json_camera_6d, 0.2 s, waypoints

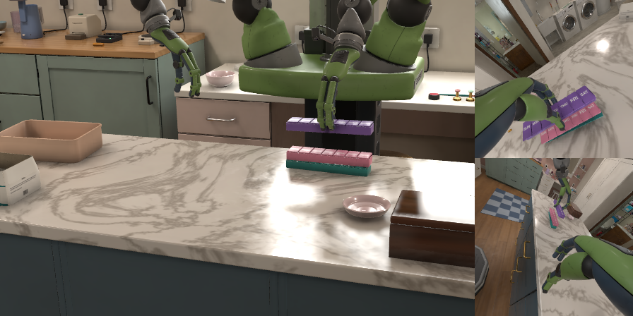R -150 -183 1862, 3 95 31, 64 22 -74, 65, tips 19 27 147, 23 107 144, 6 107 144. L 213 -87 1599, 3 95 32, 38 -30 87, 40, tips 21 -34 147, 25 -89 145, 6 -88 143. Camera 540, -3 -95 -31
{"right": {"position": [-0.150, -0.183, 1.862], "rotation": [0.768, -0.225, 0.600, 0.639, 0.218, -0.737], "gripper": 0.065, "thumb": [0.019, 0.027, 0.147], "index": [0.023, 0.107, 0.144], "middle": [0.006, 0.107, 0.144]}, "left": {"position": [0.213, -0.087, 1.599], "rotation": [-0.923, -0.094, 0.373, 0.383, -0.303, 0.873], "gripper": 0.040, "thumb": [0.021, -0.034, 0.147], "index": [0.025, -0.089, 0.145], "middle": [0.006, -0.088, 0.143]}}

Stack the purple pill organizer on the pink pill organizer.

{"right": {"position": [-0.150, -0.183, 1.862], "rotation": [0.768, -0.225, 0.600, 0.640, 0.218, -0.737], "gripper": 0.066, "thumb": [0.020, 0.027, 0.146], "index": [0.023, 0.107, 0.144], "middle": [0.006, 0.106, 0.144]}, "left": {"position": [0.214, -0.079, 1.602], "rotation": [-0.923, -0.094, 0.373, 0.383, -0.302, 0.873], "gripper": 0.025, "thumb": [0.021, -0.040, 0.146], "index": [0.025, -0.083, 0.145], "middle": [0.006, -0.085, 0.143]}}
